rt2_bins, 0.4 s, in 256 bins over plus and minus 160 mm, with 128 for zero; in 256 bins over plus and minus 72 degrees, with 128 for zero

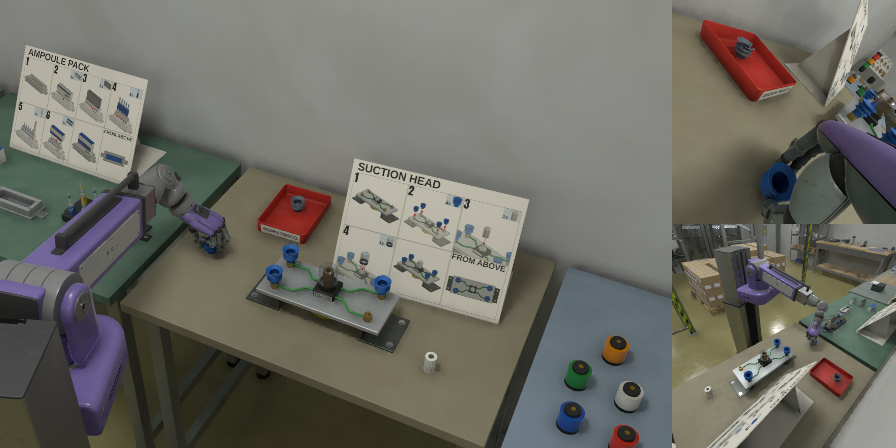R 577 -196 27, 0 0 -100, -1 -100 0, 33, tips 15 21 122, 23 69 123, 6 68 123, -8 32 78, -18 32 71. Camera -946 -579 1392, 77 4 -64, 7 -100 3

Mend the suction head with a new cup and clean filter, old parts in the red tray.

0 128 128 128 128 128 128 215 129 138 125 127 124 127 128 124 126 128 128 126 129 127 124
